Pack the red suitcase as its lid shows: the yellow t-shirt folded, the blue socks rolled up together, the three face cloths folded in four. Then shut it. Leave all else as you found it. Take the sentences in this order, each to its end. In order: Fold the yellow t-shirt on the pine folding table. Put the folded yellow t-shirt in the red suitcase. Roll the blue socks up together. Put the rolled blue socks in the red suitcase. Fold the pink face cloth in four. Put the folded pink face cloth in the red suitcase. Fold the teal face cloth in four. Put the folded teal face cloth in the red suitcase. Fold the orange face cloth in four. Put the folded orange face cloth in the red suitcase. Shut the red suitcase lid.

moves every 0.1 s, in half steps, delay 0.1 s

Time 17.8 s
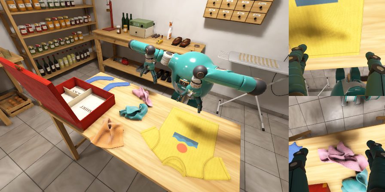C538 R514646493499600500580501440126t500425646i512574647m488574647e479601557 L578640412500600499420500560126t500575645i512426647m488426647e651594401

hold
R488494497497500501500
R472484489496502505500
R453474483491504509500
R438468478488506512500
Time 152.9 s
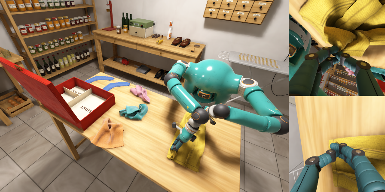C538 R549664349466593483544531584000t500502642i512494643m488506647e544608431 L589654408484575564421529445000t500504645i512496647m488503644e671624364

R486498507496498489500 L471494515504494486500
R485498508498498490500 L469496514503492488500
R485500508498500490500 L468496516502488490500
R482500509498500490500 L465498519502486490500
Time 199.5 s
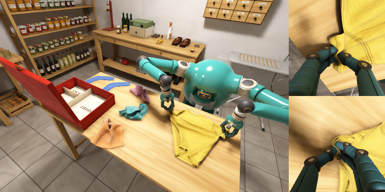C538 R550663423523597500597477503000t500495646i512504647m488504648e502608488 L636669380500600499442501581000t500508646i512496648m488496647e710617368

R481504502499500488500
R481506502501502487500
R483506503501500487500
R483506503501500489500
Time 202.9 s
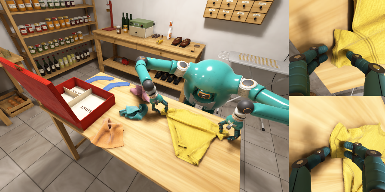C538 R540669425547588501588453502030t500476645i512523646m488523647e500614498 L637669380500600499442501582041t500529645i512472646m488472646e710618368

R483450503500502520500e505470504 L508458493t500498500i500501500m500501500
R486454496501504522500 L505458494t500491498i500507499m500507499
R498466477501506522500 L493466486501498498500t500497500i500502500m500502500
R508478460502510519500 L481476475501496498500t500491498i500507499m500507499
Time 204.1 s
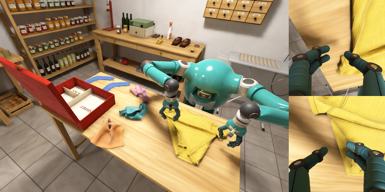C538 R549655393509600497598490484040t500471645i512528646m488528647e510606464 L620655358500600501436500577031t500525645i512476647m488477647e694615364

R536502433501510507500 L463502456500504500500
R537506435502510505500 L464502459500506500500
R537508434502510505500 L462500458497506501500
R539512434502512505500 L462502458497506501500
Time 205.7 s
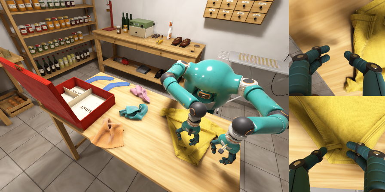C538 R566664361500600500594500466043t500469645i512529646m488530647e542610431 L603656338500600500442500582031t500525645i512476647m488477647e670616364

R494526493498498499500
R495520496
R498512499500500500500
hold
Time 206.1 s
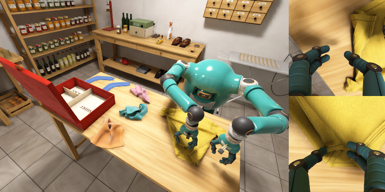C538 R566668360500600500594500467044t500469645i512530646m488530647e542611431 L603656338500600500442500582031t500525645i512476647m488477647e671616364

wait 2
R500500500
R498504499
R500510500
R500512500
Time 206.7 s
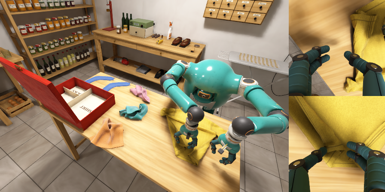C538 R566668360500600500594500466044t500469645i512530646m488530647e542612431 L603656338500600500442500582031t500525645i512476647m488477647e671616364

R501510498
R501510498
R500512500
hold
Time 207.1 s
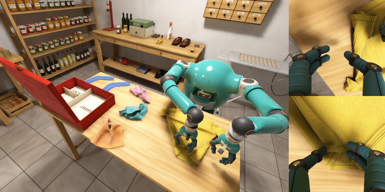C538 R566671360500600500594500466044t500469645i512530646m488530647e542613431 L603656338500600500442500582031t500525645i512476647m488477647e671616364

hold
hold
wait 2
R499502502t500505500i500495500m500495500
R497504501
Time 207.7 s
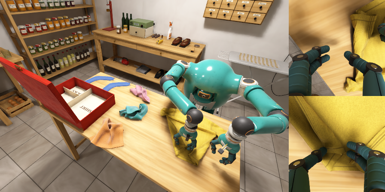C538 R566672360500600500594500466042t500470645i512529646m488529647e542613431 L603656338500600500442500582031t500525645i512476647m488477647e671616364

Rm500495500
Rt500504500i500495500m500495500
Rt500504500m500495500
Rt500504500i500496500m500495500
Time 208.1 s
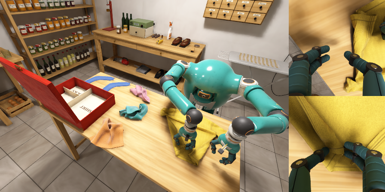C538 R565672360500600500594500466031t500475645i512523646m488523647e542614431 L603656338500600500442500582031t500525645i512476647m488477647e671616364

Rt500504500i500496500m500495500
Rt500504500i500496500m500495500
Rt500504500i500496500m500495500
Rt500504500i500496500m500495500
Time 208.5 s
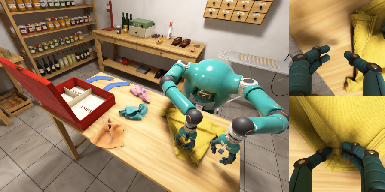C538 R565672360500600500594500466021t500480645i512519646m488517647e542614431 L603656338500600500442500582031t500525645i512476647m488477647e671616364

Rt500504500i500496500m500495500
Rt500504500i500496500m500495500
Rt500504500i500495500m500495500
Rt500504500m500495500
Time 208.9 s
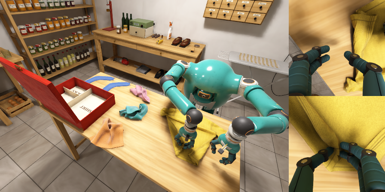C538 R565672360500600500594500466011t500485645i512514646m488512647e542614431 L603656338500600500442500582031t500525645i512476647m488477647e671616364

Rt500504500i500495500m500495500
Rt500505500i500495500m500494500
Rt500505500i500495500m500494500
Rt500505500i500495500m500494500
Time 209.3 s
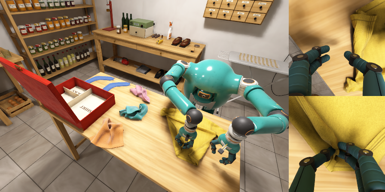C538 R565672360500600500594500466003t500488646i512509647m488507647e542614431 L603656338500600500442500582031t500525645i512476647m488477647e671616364

Rt500506500i500494500m500493499
Rt500502499i500493499
Ri500492499m500495498
Rt500515493i500490495m500488494
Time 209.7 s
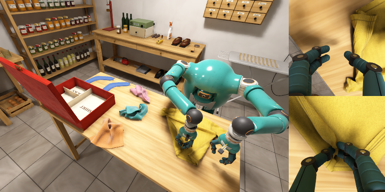C538 R565672360500600500594500466001t500488647i512507648m488505649e542614431 L603656338500600500442500582031t500525645i512476647m488477647e671616364

Rt500525488i500484491m500481490
Rt500533481i500478487m500475486
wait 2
Rt500530482i500479488
hold
R499500502
hold
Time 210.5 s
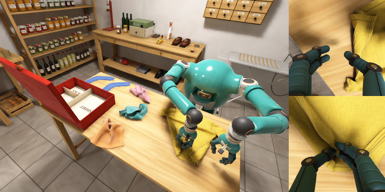C538 R565672360500600500594500467000t500490646i512504647m488504648e542614431 L603656338500600500442500582031t500525645i512476647m488477647e671616364

R500496500
R498492499
R497484501
R495480502
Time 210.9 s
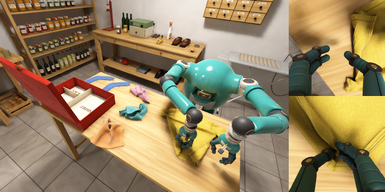C538 R565671360500600500594500466000t500491646i512504646m488504648e542613431 L603656338500600500442500582031t500525645i512476647m488477647e671616364

R496478500
R496478500
R496478500
R496478500500502500500
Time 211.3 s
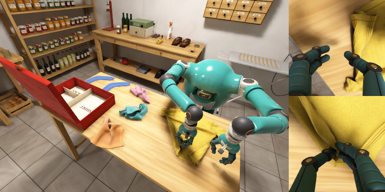C538 R564667360500600500594500466000t500491646i512504646m488504648e541611431 L603656338500600500442500582031t500525645i512476647m488477647e671616364

R496482500
R496486500
hold
hold
